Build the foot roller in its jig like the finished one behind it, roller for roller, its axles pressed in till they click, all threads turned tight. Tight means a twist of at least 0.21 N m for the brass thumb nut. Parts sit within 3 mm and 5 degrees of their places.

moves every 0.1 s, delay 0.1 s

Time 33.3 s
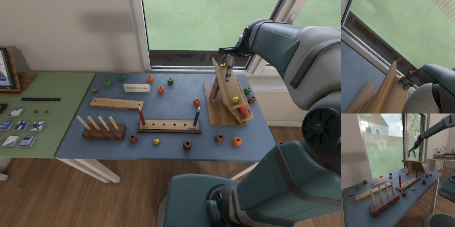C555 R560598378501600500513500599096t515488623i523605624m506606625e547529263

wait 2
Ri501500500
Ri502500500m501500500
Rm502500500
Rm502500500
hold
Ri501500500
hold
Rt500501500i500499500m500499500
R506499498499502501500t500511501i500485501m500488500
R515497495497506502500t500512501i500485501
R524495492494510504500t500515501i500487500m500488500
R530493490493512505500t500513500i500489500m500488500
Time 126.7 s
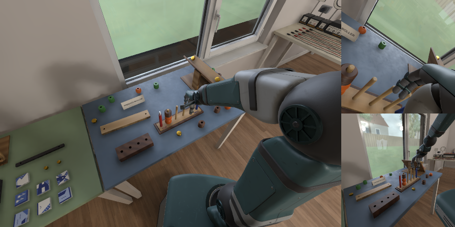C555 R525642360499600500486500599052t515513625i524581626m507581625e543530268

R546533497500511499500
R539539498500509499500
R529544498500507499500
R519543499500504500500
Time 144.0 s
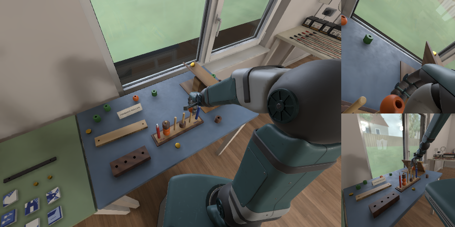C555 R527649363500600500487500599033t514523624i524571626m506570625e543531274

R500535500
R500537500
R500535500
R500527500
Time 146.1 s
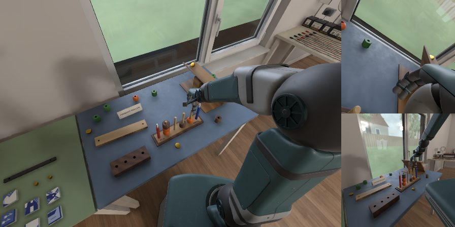C555 R525642365500600500486500599052t515513624i524581626m507580625e543531272

R466500535500494500500
R463505538500494500500
R462508539500494500500
R462511538500494500500
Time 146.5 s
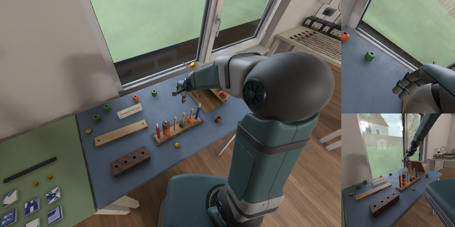C555 R511642380500600499477501597052t515513624i524580626m507580625e538534284

R461513538501495501500
R462515538501496501500
R463516538501496501500
R463518537501496500500
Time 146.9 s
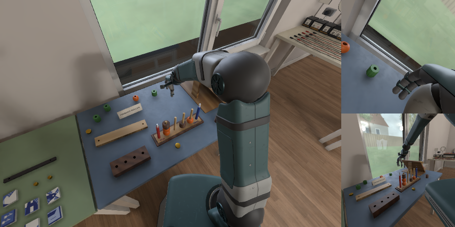C555 R496648396500600499470501595052t515513624i524580626m507580625e531544299

R463519537501496500500
R464521537501496500500
R465523536501497500500
R467524534501497501500
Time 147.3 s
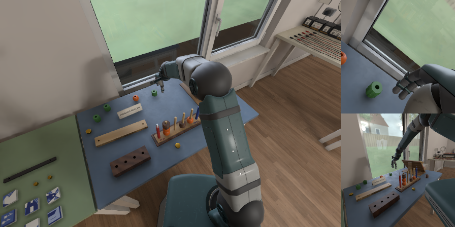C555 R480656412501600499464501593052t515513624i524580626m507580625e523558313

R472524528
R479524521501498501500
R488521512
R495517505
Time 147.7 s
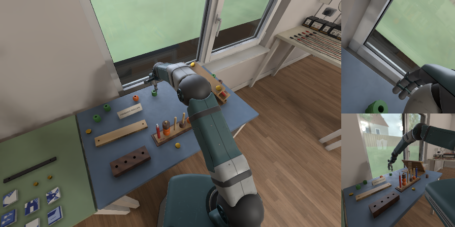C555 R470666422500600499461501592052t515513624i524580626m507580625e516575323

R499512501
R500507500
hold
R500501500
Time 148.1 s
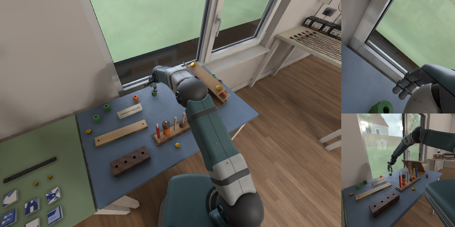C555 R469670423500600500461500592052t515513624i524580626m507580625e515580325

R500500500500500500500
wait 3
R501500500
R502500500
hold
hold
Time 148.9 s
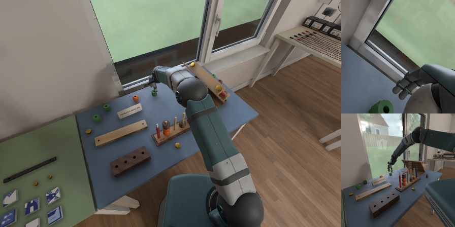C555 R469670423500600500461500592052t515513624i524580626m507580625e515580325

hold
R499507500
R499515500
R499518500
R499514500
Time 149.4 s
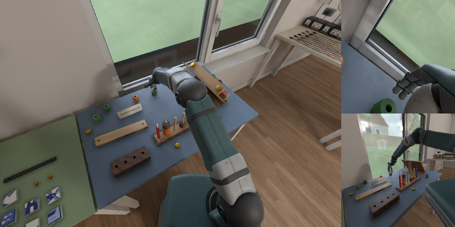C555 R469673423500600500461500592052t515513624i524580626m507580625e515582325

R500508499
hold
hold
hold
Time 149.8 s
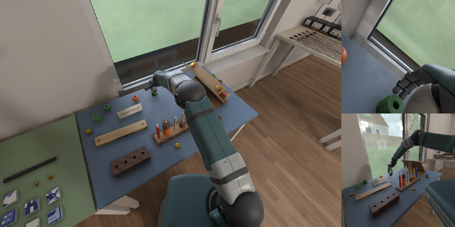C555 R469677423500600500461500592052t515513624i524580626m507580625e514584326

Rt500505500i500495500m500495500
hold
Rt500505500i500495500m500495500
Rt500504500i500494500m500495500
Rt500504500i500494500m500495500
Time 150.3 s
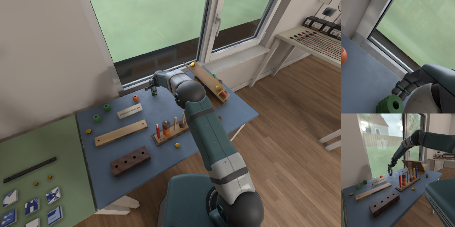C555 R469677423500600500461500592043t515517624i524576626m507575625e514584326

Rt500504500i500494500m500495500
Rt500504500i500494500m500495500
Rt500499500i500499500m500495500
Rt500504499i499497499m500499499
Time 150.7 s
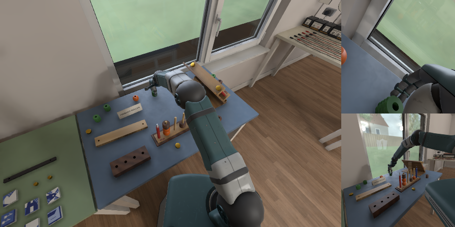C555 R469677423500600500461500592034t515520625i524569626m507570625e514584326

R500500500t501512497i499494498m500497498
Rt502520496i499491498m500494498
Rt502521495i499490497m499492497
R500495500i499489497m499491497
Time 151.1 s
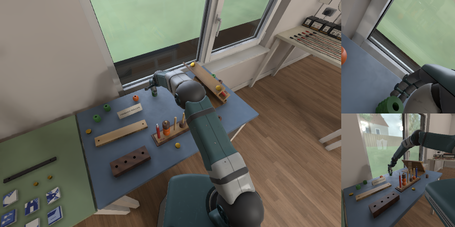C555 R469677423500600500461500592032t515522624i524568625m507569625e514584326

R500488500
R504480496
R511476489500501500500
R519473480
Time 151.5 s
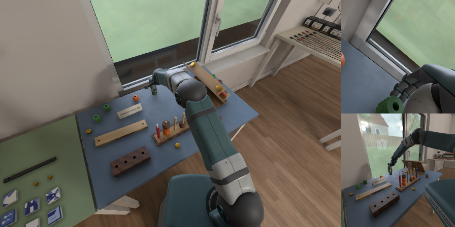C555 R470673423500600500461500592031t515522624i525568625m506569625e515580325

R527471472500502500500
R532470467500503500500
R535471465499504500500
R535472464499504500500
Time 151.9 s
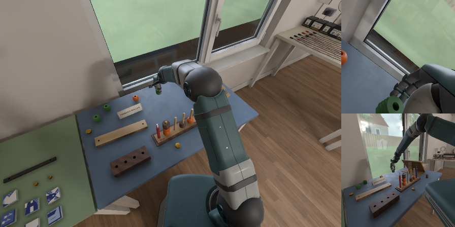C555 R480661412500600501464499593031t515522624i525568625m506569625e521562316

R536474464499504499500
R536475463499504499500
R536475463499504499500
R537475463499505500500
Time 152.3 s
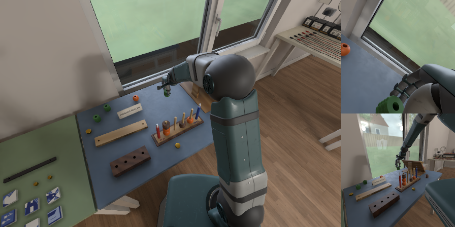C555 R494650397499600501469499595031t515522624i525568625m506569625e529546302

R537475463499505500500
R537476463499505499500
R538476463499505499500
R537477464499506500500
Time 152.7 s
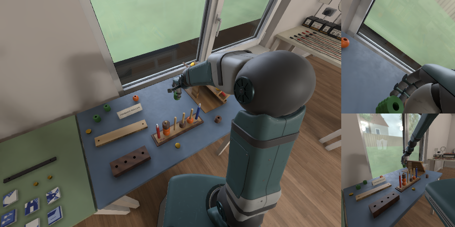C555 R509640381499600501476499597031t515522624i525568625m506569625e537535285

R536478466499507500500
R530482471499506500500
R523487478499504499500
R516492487499503499500
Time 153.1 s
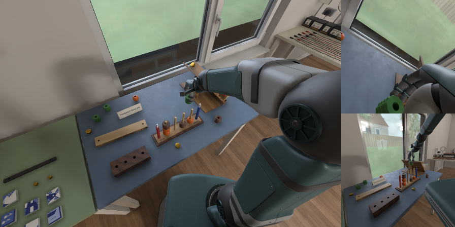C555 R523631367499600501485499599031t515522624i525568625m506569625e543529266

R509495493
R505497497
hold
hold
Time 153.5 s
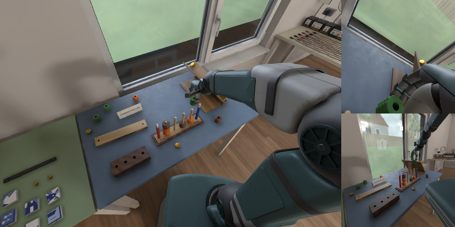C555 R527628363500600500487500599031t515522624i525568625m506569625e544529260

hold
hold
R500511500
R500521500
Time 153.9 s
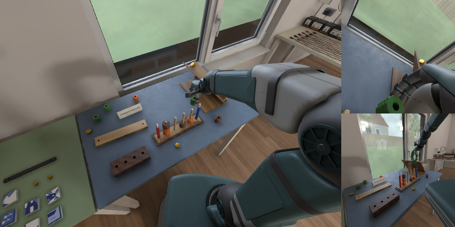C555 R528628363500600500487500599031t515522624i525568625m506569625e545529261

R500525501
R500523501
R500518500
R500513499
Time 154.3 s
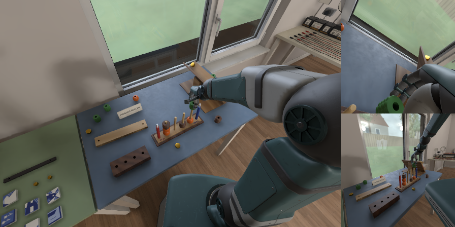C555 R528639363500600500487500599031t515522624i525568625m506569625e544530267

R500510499
R500510500
R500514501
R500519501
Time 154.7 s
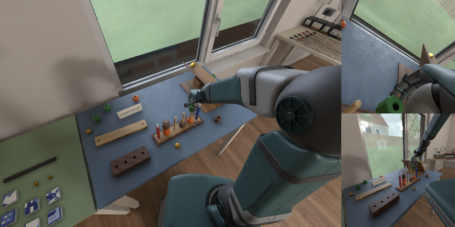C555 R527643363500600500487500599031t515522624i525568625m506569625e543530270

R500525500
R500528500
R500530500
R500530500
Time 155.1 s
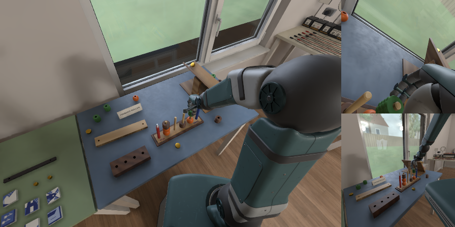C555 R527654363500600500487500599031t515522624i525568625m506569625e542532279

R500524500
R500516500
R500508499
hold
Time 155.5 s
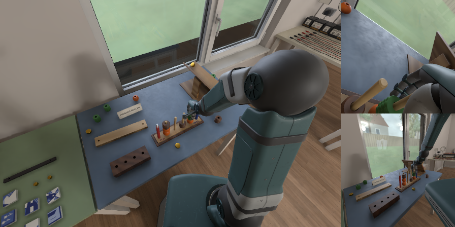C555 R527663363500600500487500599031t515522624i525568625m506569625e541536288

R500500500
hold
Rt501515497i498492498m500493498
R501499500t500505499i499497499m500498499
R501496500t500499500i500501500m500501500
R500487500t500497500i501503500m500503500
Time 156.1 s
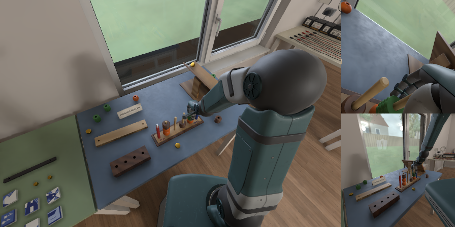C555 R527663363500600500487500599032t515522624i524568625m506569625e541536288

R500476500t500495500i501505500m500505500
R500465500t500491500i500512500m500510500
R500461500t500494500i499510500
R497466500500499500500i499506500
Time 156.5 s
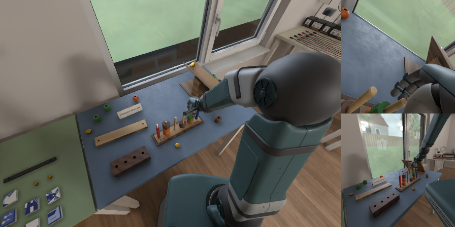C555 R528654363500600500487500599043t515516624i525574625m506575625e542533280

R492475501500498500500
R480483505501495500500
R466487508501492500500
R454493509501490501500
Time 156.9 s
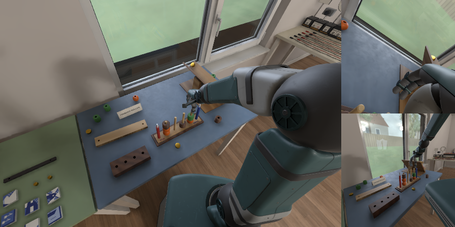C555 R524643364500600501484499599052t515513624i524580625m506580625e542531272

R446497510501489501500
R443501510502488501500
R441503511502488501500
R441505510502489501500
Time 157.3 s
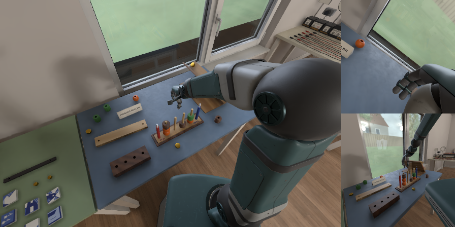C555 R506641368499600502471498596052t515513624i524580625m506580625e537532277

R442507510502490501500
R442508510502490501500
R442508510502491501500
R442509510502492502500
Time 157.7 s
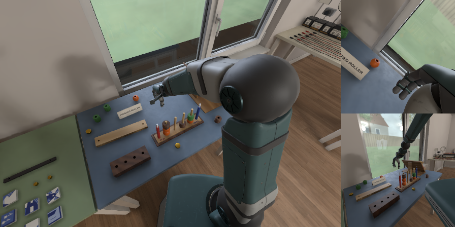C555 R480643373498600504454495589052t515513624i524580625m506581625e529537286

R442509510502492502500
R443510510502492502500
R443511510502493502500
R443512510502493502500
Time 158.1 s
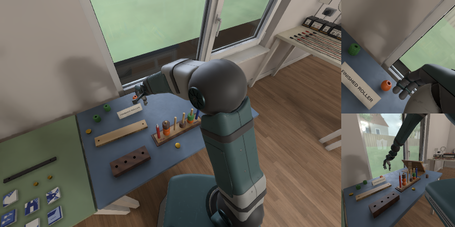C555 R456647378496600506444493582052t515513624i524580625m506581625e518544294

R444512510501493501500
R444513510501494501500
R445514510502494502500
R445515510502495502500
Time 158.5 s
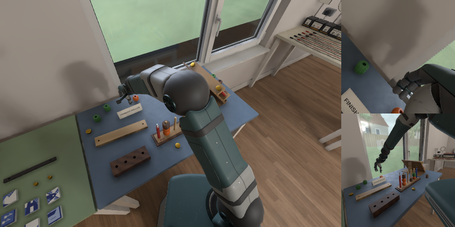C555 R433652382495600507436491576052t515513624i524580625m506581625e505556301

R445515510502495502500
R446517510502495502500
R448519510502496502500
R456520509502497502500
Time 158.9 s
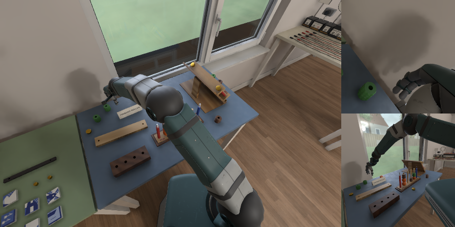C555 R410658386492599508430489571052t515513624i524580625m506581625e493573306

R466519507501497502500
R480518504
R491517502
R498512500
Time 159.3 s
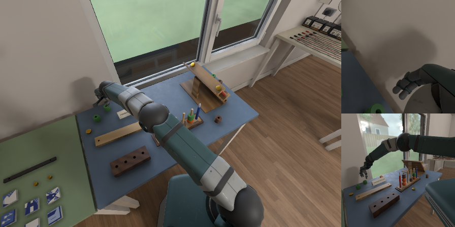C555 R395666389491599509428487568052t515513624i524580625m506581625e486593309

R500507500
R500503500
hold
hold
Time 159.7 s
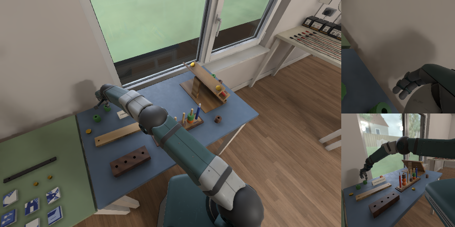C555 R394669389490599509428487568052t515513624i524580625m506581625e485596310

hold
R500509500
R500519500
R500522500
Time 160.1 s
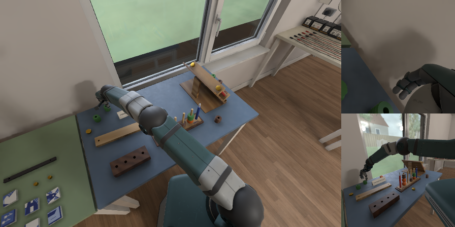C555 R394672389490599509428486568052t515513624i524580625m506581625e485597310

R501518500
R501510500
hold
hold
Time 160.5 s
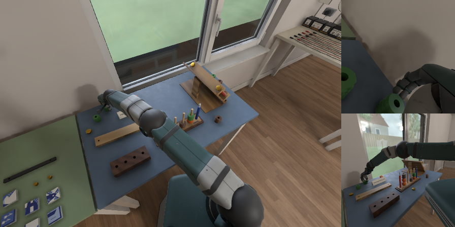C555 R394678389490599509428486568052t515513624i524580625m506581625e484601310

hold
Rt500507500i500495500m500496500
hold
Ri500495500m500496500
Rt500504500i500495500m500496500
Rt500503500i500495500m500496500
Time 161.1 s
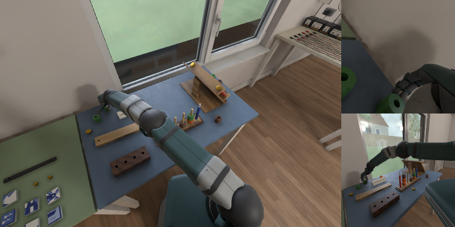C555 R394678389490599509428486568042t515519624i524576625m506577625e484601310

Rt500503500i500495500m500496500
Rt500504500i500495500m500496500
Rt500499500i499500500m500496501
Ri500501500m500496501
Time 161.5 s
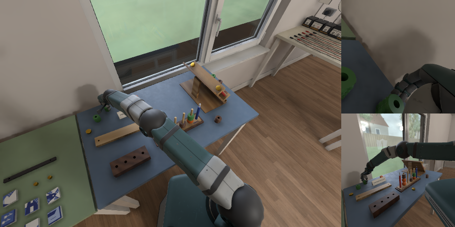C555 R394678389490599509428486568035t515521624i524571626m506572625e484601310

Rm500496500
Rm500494500
Rt500504499i500497499m500498499
Rt501510498i499495499m500497498
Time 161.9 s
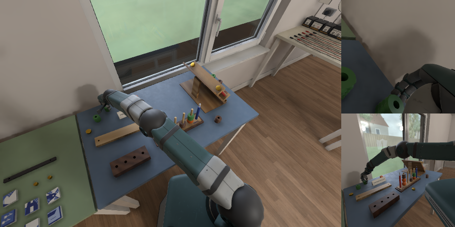C555 R394678389490599509428486568035t515520624i524572626m506568626e484601310

Rt501511498i499495499
R500495500t501511498m500496498
R500486499t501512498i499495499m500495498
R505476498t501513498i499494499m500494499
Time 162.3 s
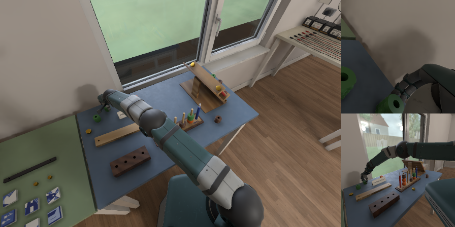C555 R395678389490599509428486568032t515522624i524570625m506568625e484601310

R515470496500501500500
R527466493500502500500t500514497i500493499m500493498
R539467489500503500500t500513498
R547470487500503500500t500514497
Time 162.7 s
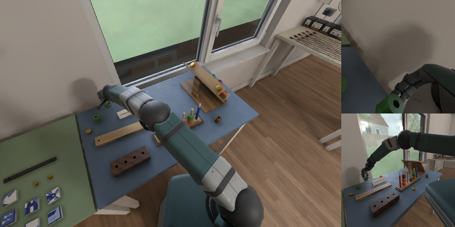C555 R400666388490599510429486569031t515523624i524570625m506568625e488585308

R551474486500504499500t501516496i499492498m500492497
R552477486499504499500t501518496i499491498
R552479486499505499500t502519495m500491497
R553481486499505500500
